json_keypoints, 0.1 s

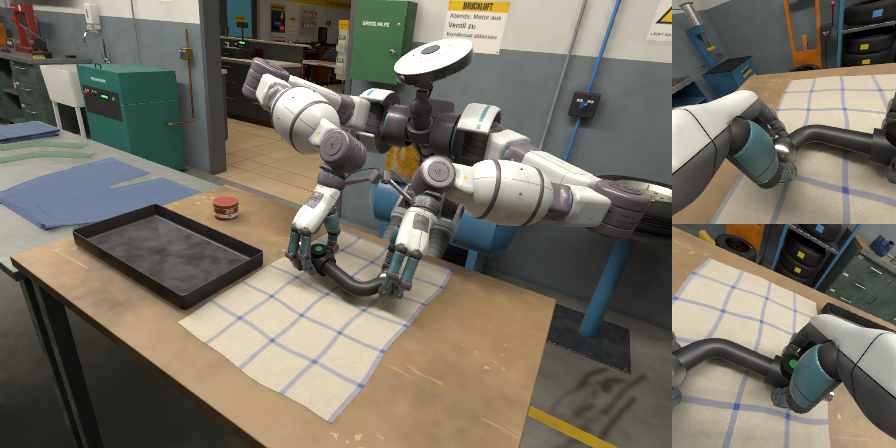R 825 50 45, -9 12 -99, 95 -28 -12, 40, tips 21 27 153, 30 88 155, 5 87 155. L 802 210 44, 23 -24 -94, -86 -51 -8, 39, tips 21 -28 153, 29 -90 155, 5 -85 154. Base. Camera 1481 464 515, -78 -45 -43, -53 85 7
{"right": {"points": [835.7, 35.6, 163.8, 796.4, 58.6, 48.8, 853.9, 41.8, 41.6], "thumb": [20.6, 26.5, 153.1], "index": [29.9, 87.8, 154.7], "middle": [5.3, 86.9, 154.7]}, "left": {"points": [774.6, 237.9, 157.4, 776.8, 194.6, 41.6, 827.7, 224.6, 46.5], "thumb": [21.4, -27.9, 153.2], "index": [29.3, -89.8, 155.2], "middle": [5.0, -85.2, 154.1]}, "base": [0.0, 0.0, 0.000]}

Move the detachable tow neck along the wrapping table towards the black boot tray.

{"right": {"points": [840.1, 47.5, 156.7, 807.6, 67.3, 40.7, 851.6, 57.6, 35.6], "thumb": [24.4, 54.3, 146.1], "index": [29.8, 68.2, 149.5], "middle": [5.8, 76.3, 151.4]}, "left": {"points": [766.4, 243.3, 148.9, 776.4, 204.3, 33.7, 813.4, 229.1, 37.2], "thumb": [22.5, -55.7, 146.0], "index": [29.6, -67.5, 149.7], "middle": [5.7, -76.4, 151.0]}}
